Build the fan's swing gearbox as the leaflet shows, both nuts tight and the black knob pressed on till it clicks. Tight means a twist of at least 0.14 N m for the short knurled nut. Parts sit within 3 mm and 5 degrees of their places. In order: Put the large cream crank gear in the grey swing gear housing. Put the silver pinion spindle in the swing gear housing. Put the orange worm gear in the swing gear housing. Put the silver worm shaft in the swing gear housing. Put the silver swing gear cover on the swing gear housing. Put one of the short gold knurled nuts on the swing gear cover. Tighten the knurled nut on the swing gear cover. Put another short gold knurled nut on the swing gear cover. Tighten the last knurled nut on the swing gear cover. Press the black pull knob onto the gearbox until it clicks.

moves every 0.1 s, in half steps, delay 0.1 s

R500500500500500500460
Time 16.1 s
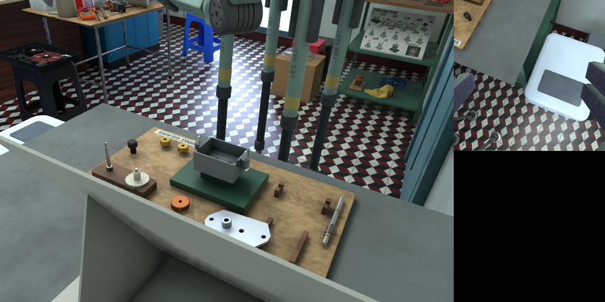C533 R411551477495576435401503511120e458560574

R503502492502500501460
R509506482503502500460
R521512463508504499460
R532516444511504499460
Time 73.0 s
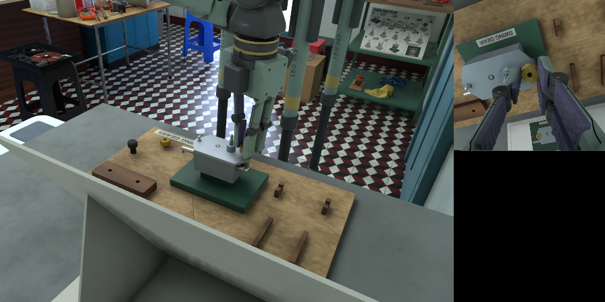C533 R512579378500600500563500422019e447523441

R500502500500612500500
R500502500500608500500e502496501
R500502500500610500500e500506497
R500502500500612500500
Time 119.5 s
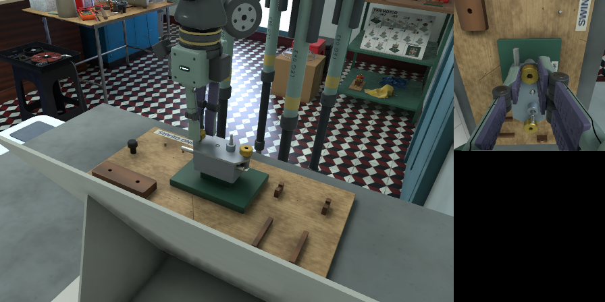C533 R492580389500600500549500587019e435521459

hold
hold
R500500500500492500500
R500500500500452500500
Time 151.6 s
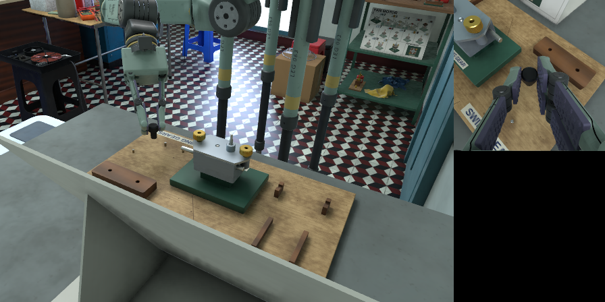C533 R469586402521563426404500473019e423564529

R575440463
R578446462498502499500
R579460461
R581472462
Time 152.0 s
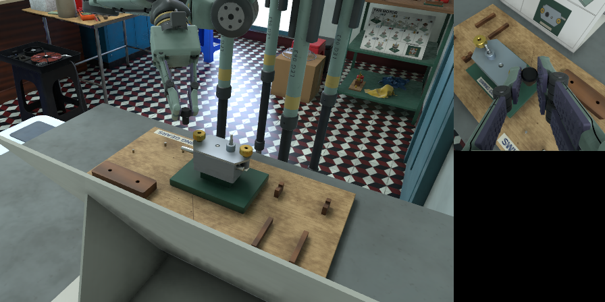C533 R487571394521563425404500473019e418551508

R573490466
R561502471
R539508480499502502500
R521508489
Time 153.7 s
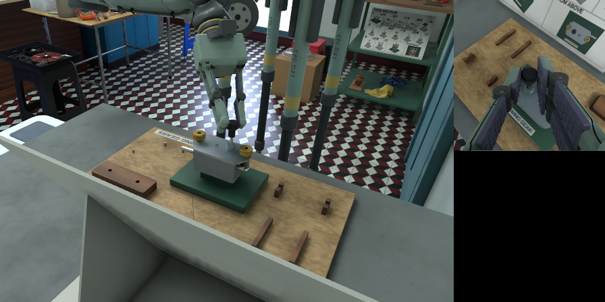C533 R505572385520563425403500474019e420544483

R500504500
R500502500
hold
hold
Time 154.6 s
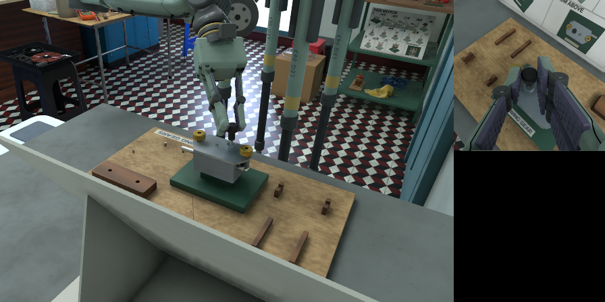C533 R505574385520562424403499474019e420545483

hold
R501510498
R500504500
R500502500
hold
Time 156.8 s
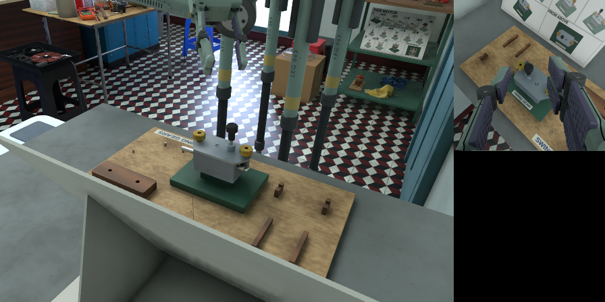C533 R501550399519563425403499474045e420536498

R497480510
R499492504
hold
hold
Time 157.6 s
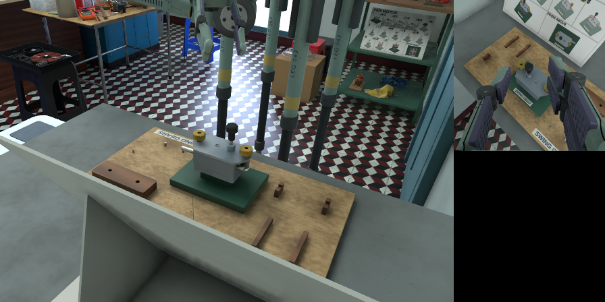C533 R501547402519563425403499474045e420535500

hold
hold
hold
hold
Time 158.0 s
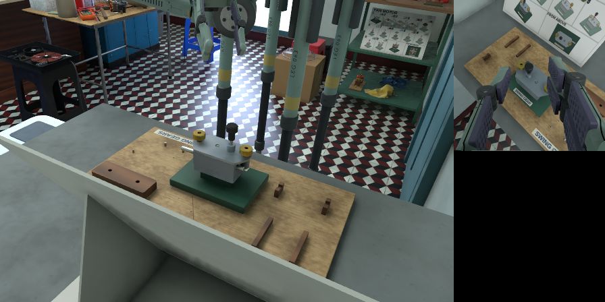C533 R501547402519563425403499474045e420535500

done
